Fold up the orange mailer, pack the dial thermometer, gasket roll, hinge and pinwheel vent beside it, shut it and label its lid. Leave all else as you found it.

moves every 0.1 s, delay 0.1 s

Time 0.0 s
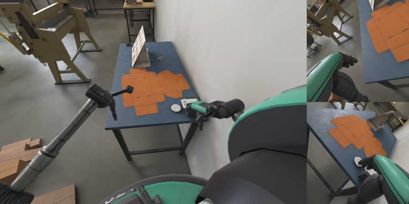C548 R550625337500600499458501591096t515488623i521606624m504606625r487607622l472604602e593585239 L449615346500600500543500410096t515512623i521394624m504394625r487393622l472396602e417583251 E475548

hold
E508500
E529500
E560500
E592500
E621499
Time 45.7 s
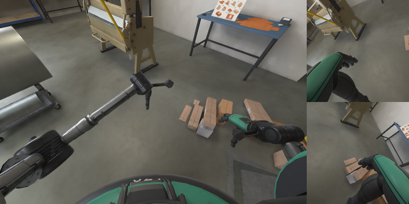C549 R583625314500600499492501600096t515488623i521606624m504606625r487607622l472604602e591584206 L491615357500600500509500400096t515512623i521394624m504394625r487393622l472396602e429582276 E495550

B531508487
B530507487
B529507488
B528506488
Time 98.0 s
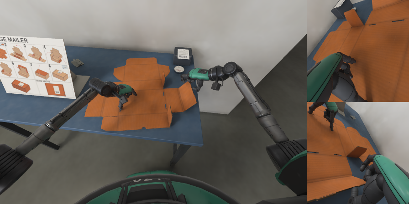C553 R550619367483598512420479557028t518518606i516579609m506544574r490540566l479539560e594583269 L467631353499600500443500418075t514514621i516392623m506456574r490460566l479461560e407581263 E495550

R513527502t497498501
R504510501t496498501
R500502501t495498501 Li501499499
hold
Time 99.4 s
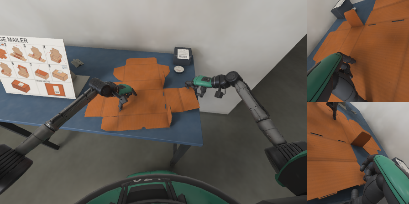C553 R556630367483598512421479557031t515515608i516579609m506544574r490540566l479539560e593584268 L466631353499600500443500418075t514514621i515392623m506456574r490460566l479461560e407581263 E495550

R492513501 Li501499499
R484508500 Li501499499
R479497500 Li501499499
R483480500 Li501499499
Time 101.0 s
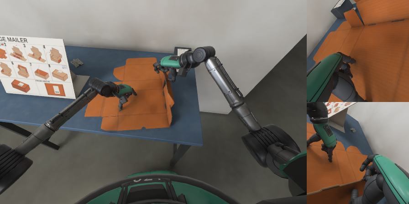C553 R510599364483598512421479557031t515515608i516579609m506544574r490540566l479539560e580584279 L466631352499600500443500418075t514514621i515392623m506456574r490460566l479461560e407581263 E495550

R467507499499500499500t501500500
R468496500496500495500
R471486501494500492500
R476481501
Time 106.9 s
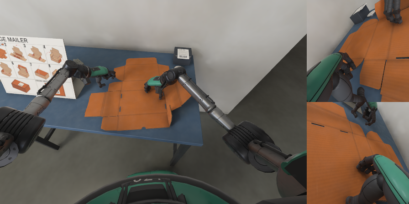C553 R501631364500600501419499558074t515501624i521590625m504590625r488591622l472592608e568586282 L434628385515598515430521432031t515485607i516421609m506456575r490459566l479461559e415568283 E495550

L502511501
Rt501509501 L504519500
Rt501510501m499501502 L505519501500499500500
L506512502
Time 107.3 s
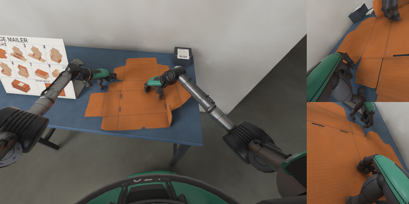C553 R501631364500600501419499558074t515501624i521590625m504590625r488591622l472592608e568586282 L435632384515598515430521431031t515485607i516421609m506456575r490459566l479461559e417569284 E495550

Rt501511501 L507506502
L507505502
L506504502t502500501
Rt502511501m500501501 L505502502
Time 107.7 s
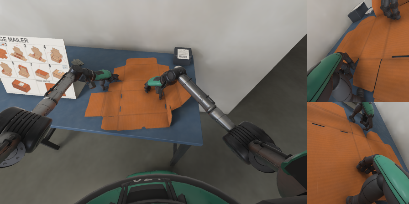C553 R501631364499600501419499558073t514502624i521590625m503590626r488591622l472592608e569586283 L437633385514598515431521431032t513486607i516421609m506456575r490459566l479461559e418569284 E495550

Rt502512501 L505495501504500494500t504499500
R502515499 L504486500510500489500
Rt502513501 L506480500512500487500t506498499
L509478500511500487500
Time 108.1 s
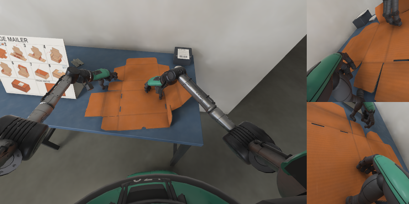C553 R501630364500600501419499558074t515501624i521590625m504590625r488591622l472592608e569586282 L438629385523594524433533434033t512487608i516421609m506456575r490459566l479461559e416573280 E495550

Rt502514501 L514479501507500491500t507497499e494507488
L516483502502500497500
L504496502496500503500t508498500
Rt501507500i500498500m500499500 L489512502491500508500t507499500
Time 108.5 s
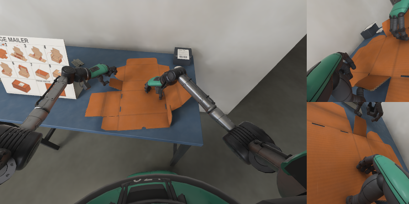C553 R501631364500600501419499558073t515502625i521590625m504590626r488591622l472592608e569586282 L441620385531590532436544437030t514484607i516421609m506456575r490459566l479461559e412575275 E495550

Rt501508500i500496500m500497499 L485526503488500511500
Rt501512500i500494500m500496499 L489531504487500512500t498501500
Rt501511500 L495522503491500508500t496501500
Rt501510501i500498501m500498501
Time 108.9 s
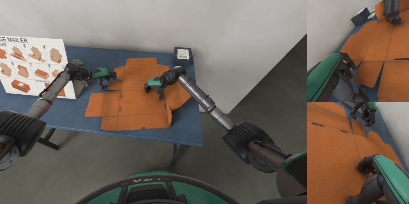C553 R501631364500600501419499558072t515502624i521588625m504589625r488591622l472592608e568586282 L435630384516597515431523432030t519484607i516421609m506456575r490459566l479461559e415570282 E495550

Rt500508501i500499501m500500501 Lt498501500
Rt500506501m500501501
Ri500500499
Rt500505500 L500502502
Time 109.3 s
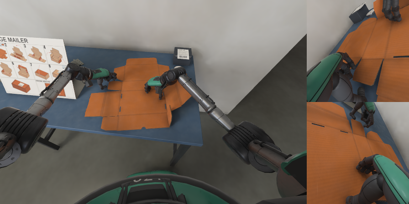C553 R501631364499600501419499558071t515502624i521588626m504588625r488591622l472592608e568586282 L435631385515598515430521431031t516485607i516421609m506456575r490459566l479461559e416569284 E495550

Rt500504500i500501500 L501504502
L504508502
R502514498499500500500 L509508503
L515505503
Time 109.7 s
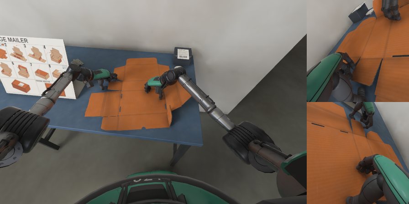C553 R501631364499600501419499558071t515501624i521588625m504588625r488591622l472592608e568586282 L436633385515598515431521431031t516485607i516421609m506456575r490459566l479461559e417569284 E495550

Rt501503501i500501500 L517498503500500501500
L513487503
L512478503
Rm500502500 L517472503
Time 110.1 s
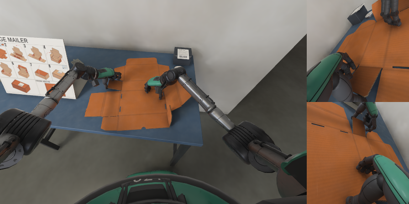C553 R501631364499600501419499558071t515501624i521588625m504588625r488591622l472592608e568586282 L442629385514598515430521431032t516485607i516421609m506456575r490459566l479461559e418570283 E495550

Ri500502500 L524474503
L531479504
L537489505499500500500t499499500
L540501505498500502500e514497510
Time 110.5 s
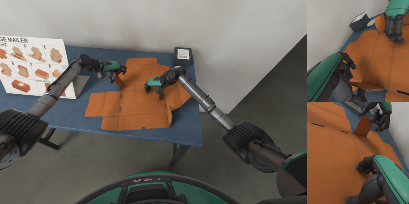C553 R501631364500600500419499558072t514501624i521588625m504588625r488591622l472592608e568586282 L454619386514598515430521431032t516486608i516421609m506456575r490459566l479461559e416570282 E495550

L537512505497500503500
L531521505496500503500
L523526504497500503500
L514525503498500502500t501500500
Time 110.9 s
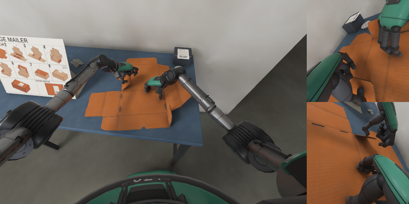C553 R501631364500600500419499558072t514501624i521588625m504588625r488591622l472592608e568586282 L468624387510599510430514431031t515485608i516421609m506456575r490459566l479461559e424569287 E495550

L507521502498500502500
L503516502498500502500
L501510502
L500505502
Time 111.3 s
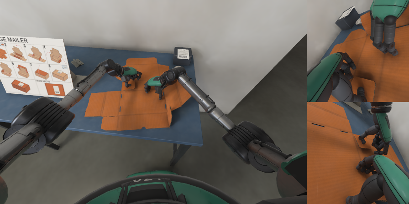C553 R501631364500600500419499558072t514502624i521588625m504589625r488591622l472592608e568586282 L471632388508599507429511430031t515485607i516421609m506456575r490459566l479461559e432568290 E495550

R502515499 L499502495501501499500
L499495482502504498500t501501501
L497488468503506496500
L494482456503508494500
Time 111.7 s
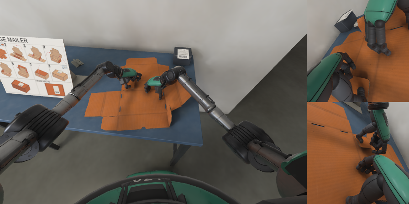C553 R501631364499600500419499558072t515501624i521588625m504589625r488591622l472592608e568586282 L471630382509599510427513433031t516485608i516421609m506456575r490459566l479461559e427571286 E495550

L487482450503508495500e450512458
L479485451502507497500t499500500e452504459
L473491453500505498500
L469496454
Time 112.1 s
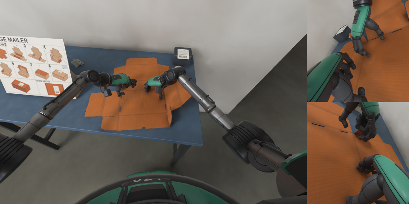C553 R501631364500600500419499558072t515501624i521588625m504589625r488591622l472592608e568586282 L465622361515598514421520442031t516485608i516421609m506456575r490459566l479461559e407577269 E495550

L467500455
L467506456499499499500
L467510457499498499500
L468513457499497500500
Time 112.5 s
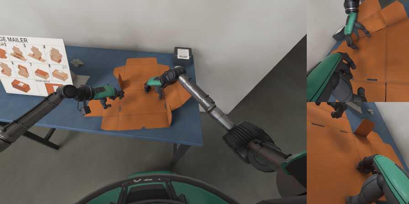C553 R501631364500600500419499558072t515501624i521588625m504589625r488591622l472592608e568586282 L451623341516598514422521442031t516485608i516421609m506456575r490459566l479461559e391573250 E495550

L471512462498496500500
L478510471
L487511482499498500500
L497518493
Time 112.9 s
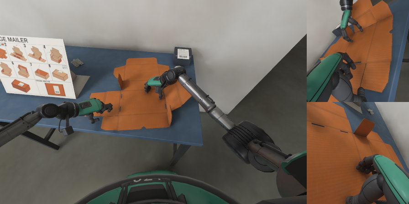C553 R501631364500600500419499558072t515501624i521588625m504589625r488591622l472592608e568586283 L440627326516598514424521438031t516485608i516421609m506456575r490459566l479461559e381563235 E495550

L503520500
L506515502
L506508503
L507506502
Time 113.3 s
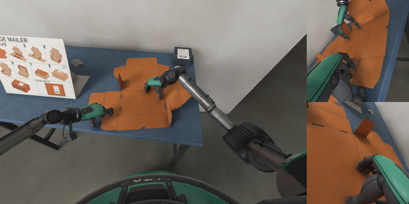C553 R501631364500600500419499558072t515501624i521588625m504589625r488591622l472592608e568586283 L441633325515598514425520437031t515485607i516421609m506456575r490459566l479461559e382565233 E495550

L508505502
L506504502
L505499501502501496500t503499500
L505491500507501490500
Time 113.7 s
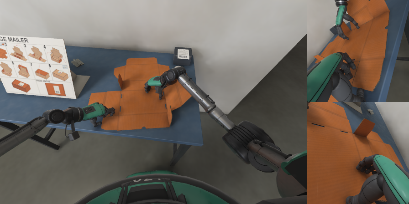C553 R501631364500600501419499558072t514501624i521588625m504589625r488591622l472592608e569586283 L442633325515598514425520438032t513486608i516421609m506456575r490459566l479461559e382566234 E495550

L505482500510500486500t504498500
L506477500511499486500t504498499
L509478501509499489500t504497499e502502485
L513480502504500494500e499497496
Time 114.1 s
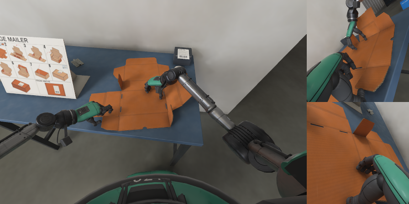C553 R501631364499600501419499558073t513500624i521587625m504589625r488591622l472592608e569586282 L444625325531591527430541442033t515487608i516421609m506456575r490459566l479461559e382565228 E495550

Rt502505500i500501500 L507488504499500500500t501498499e494490505
Rt502506500 L490501503494500506500t499500500
L482515502490500511500t498501500
Rt502505501i500501500 L486527503489500513500
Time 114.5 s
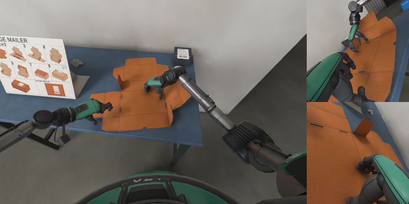C553 R501631364499600501419499558073t513501624i521588625m504590625r488591622l472592608e568586282 L443622325528593524428537441030t517484607i516421609m506456575r490459566l479461559e379562228 E495550

L492527504491499512500
Rt502504501 L497515503
L499504502498500502500
hold
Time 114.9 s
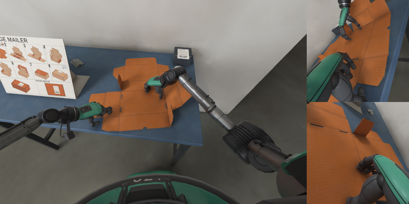C553 R501631364499600501419499558073t513500624i521587625m504589625r488591622l472592608e568586282 L440631325516598514425521437031t516485608i516421609m506456575r490459566l479461559e380562234 E495550

hold
L503505500500499500500
L505509498
L506510499
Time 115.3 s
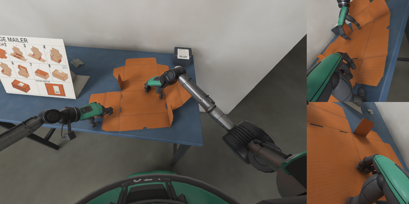C553 R501631364500600501419499558073t513500624i521587625m504589625r488591622l472592608e568586282 L441632324515598514425521437031t516485608i516421609m506456575r490459566l479461559e380562234 E495550

L506509502
Ri500502500 L507508502
L508507502
L507506502
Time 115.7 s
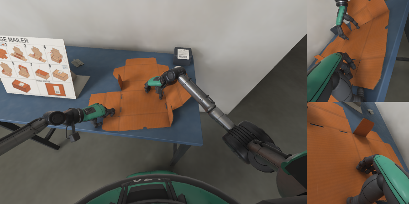C553 R501631364500600501419499558073t513501624i521588625m504589625r488591622l472592608e568586283 L443633325515598514425520437031t514485607i516421609m506456575r490459566l479461559e381564235 E495550

L505503501500500498500t502500501
L504495500505500492500t503500501
L504485500509500487500
L505478500511499486500t505499500
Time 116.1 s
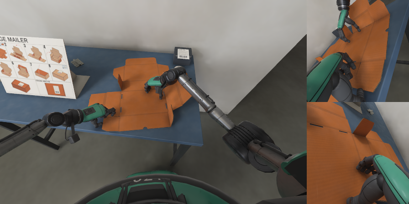C553 R501631364500600501419499558073t513500624i521587625m504589625r488591622l472592608e569586282 L444631324521596518427528438033t513486609i516421609m506456575r490459566l479461559e381564233 E495550

L507477500510499487500t505498499
L511479501506500492500
L512483503t504497499
L500496503496500504500t504498499
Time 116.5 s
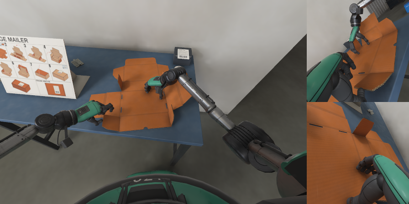C553 R501631364500600501419499558073t512500624i521587625m504589625r488591622l472592608e569586283 L447621324533590529431544442032t515486608i516421609m506456575r490459566l479461559e381563227 E495550

L486511502491499509500
L484523503489499512500
L489529503489500513500t499500500
L495520503493500508500t498501500
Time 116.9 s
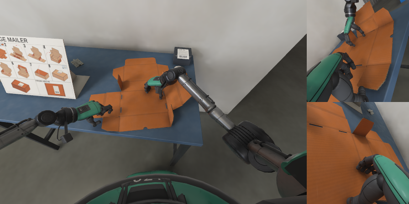C553 R501631364500600501419499558073t512500624i521587625m504589625r488591622l472592608e568586282 L442627324521596518427527437030t519484607i516421609m506456575r490459566l479461559e378559232 E495550

Lt497501501
hold
L500501502t499500500
L501502502
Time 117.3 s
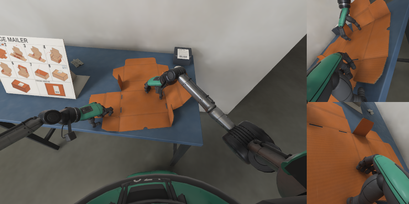C553 R501631364500600501419499558073t512500624i521587625m504589625r488591622l472592608e568586282 L441631324516598514426521436031t516485608i516421609m506456575r490459566l479461559e379561234 E495550

L504506500
L508509499500499500500e502503503
L513507501
L517501503
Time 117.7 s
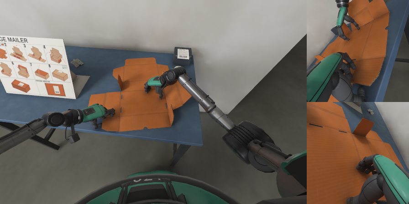C553 R501631364500600501419499558073t512500624i521587625m504589625r488591622l472592608e568586282 L444633324516598514426521436031t516485607i516421609m506456575r490459566l479461559e380562235 E495550

L516491503
L513480504
L514473504
L520472504
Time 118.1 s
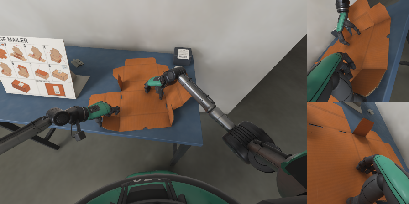C553 R501631364500600501419499558073t512500624i521587625m504589625r488591622l472592608e568586282 L450627324516598514426521436031t516485608i516421609m506456575r490459566l479461559e381563236 E495550

L528476505
L535484506499500501500
L539496506498500502500
L539507506497500503500
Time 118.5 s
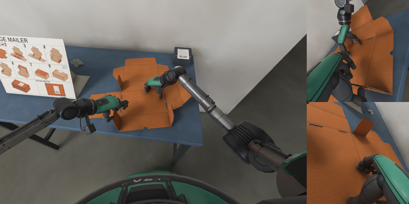C553 R501631364500600501419499558073t512500624i521587625m504589625r488591622l472592608e568586282 L463619326515598514426520436031t516485608i516421609m506456575r490459566l479461559e383566240 E495550

L533517506497500503500
L527523505497500503500
L518525504498500503500
L510523503498500502500
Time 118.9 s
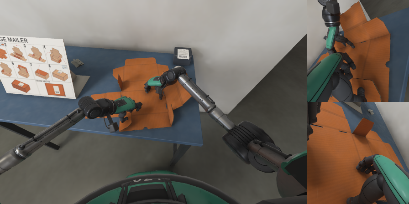C553 R501631364500600501419499558073t512500624i521587625m504589625r488591622l472592608e568586282 L476626327510599509425514435031t516485607i516421609m506456575r490459566l479461559e394578247 E495550

L504518503498500502500
L502512502
L501506502
L499505503t500500501
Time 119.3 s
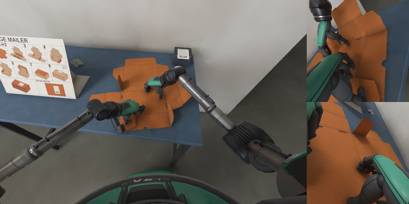C553 R501631364500600501419499558073t512500624i521587625m504589625r488591622l472592608e568586282 L478632328508599507425511435031t515485607i516421609m506456575r490459566l479461559e398581249 E495550

L496499514501502498500
L491492526502505496500
L484484537504507495500
L477481541504508495500
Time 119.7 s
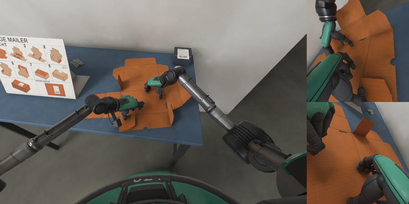C553 R501631364500600501419499558073t512500624i521587625m504589625r488591622l472592608e568586282 L476629334512599509422515439031t516485608i516421609m506456575r490459566l479461559e398580252 E495550

L469485539502505496500
L462490534501502498500
L456495527501500499500
L452499520500498499500
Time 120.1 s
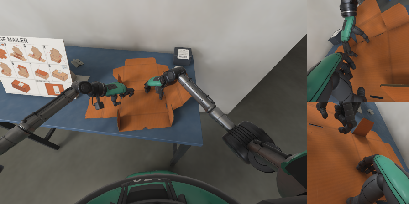C553 R501631364500600501419499558073t512500624i521587625m504589625r488591622l472592608e568586282 L462623350517598512419520444031t516485608i516421609m506456575r490459566l479461559e396575258 E495550

L449503512500496500500
L448506504500494500500
L449509499500493500500
L449509498499492500500
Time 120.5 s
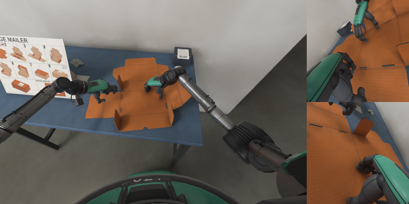C553 R501631364500600501419499558073t512500624i521587625m504589625r488591622l472592608e568586282 L440624353517598513424521439031t516485608i516421609m506456575r490459566l479461559e392572256 E495550

L450509498499492500500
L452509498500493501500
L461508498500495501500
L473507500499496500500
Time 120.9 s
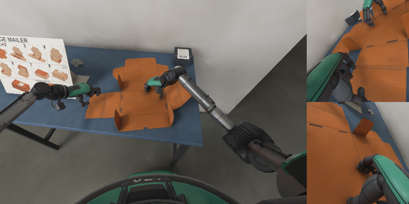C553 R501631364500600501419499558073t512500624i521587625m504589625r488591622l472592608e568586282 L419627351515598515431521431031t516485608i516421609m506456575r490459566l479461559e387569249 E495550

L489513501
L501520502
L506519503
L506512503
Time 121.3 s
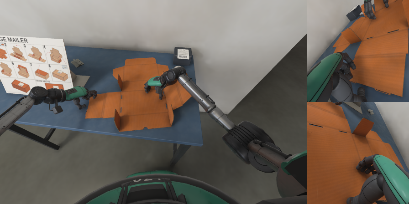C553 R501631364500600501419499558073t512500624i521587625m504589625r488591622l472592608e568586282 L415633351515598515433521429031t516485608i516421609m506456575r490459566l479461559e388571249 E495550

L507508501
L509507502t500501500
L508506502
L506503502t503501501e499499500
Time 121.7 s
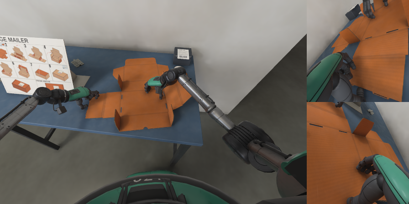C553 R501631364500600501419499558073t512500624i521588625m504589625r488591622l472592608e568586283 L416633352513598515432520429031t513485607i516421609m506456575r490459566l479461559e389571250 E495550

L505496501e496496499
L506487502e495494497
L509479502t506499500e493492497
L513475502e493491498
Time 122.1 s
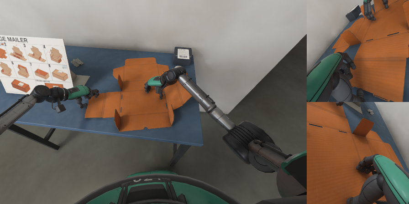C553 R501631364499600501419499558073t512499624i521587625m504588625r488591622l472592608e569586282 L418629351514598515432520429033t512487609i516421609m506456575r490459566l479461559e388570249 E495550

L518476503t507498499e495492499
L521478503t507497498
L525482503t508497498
L522489503
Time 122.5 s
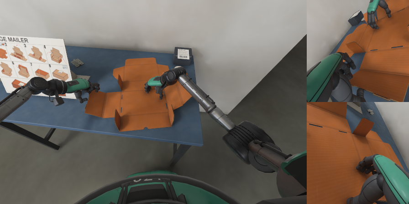C553 R501631364500600501419499558073t512500624i521587625m504588625r488591622l472592608e569586282 L423618352514598515432520429032t514486607i516421609m506456575r490459566l479461559e385566249 E495550

L501503501t507498499
L479518498
L472534497t504500500
L477540499t499501501
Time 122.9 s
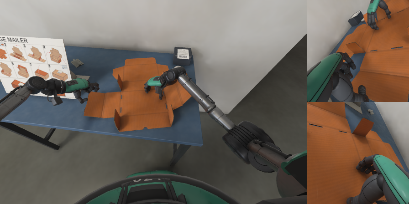C553 R501631364500600501419499558073t512500624i521587625m504589625r488591622l472592608e568586282 L419621352514598515432520429029t520483607i516421609m506456575r490459566l479461559e385565249 E495550

L487527500t496502501
L496510501t495502501
hold
L500501502
